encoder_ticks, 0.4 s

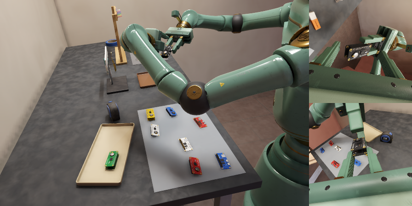R joints 86 24 -66 86 -82 54 -56, 580 65 220, 7 93 -36, 100 -7 0, 29. L joints 79 33 -42 77 145 -101 67, 590 108 233, -6 -88 -48, -2 -48 88, 88. Torso joints 229. Camera 197 895 537, 43 -73 -53, -89 -45 -9
3023,2325,1299,3029,1115,2662,1416,29,2952,2420,1575,2928,3693,898,2815,88,229

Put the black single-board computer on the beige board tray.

3118,2281,1196,3050,1000,2677,1592,19,3010,2478,1496,2998,3682,808,2898,88,229
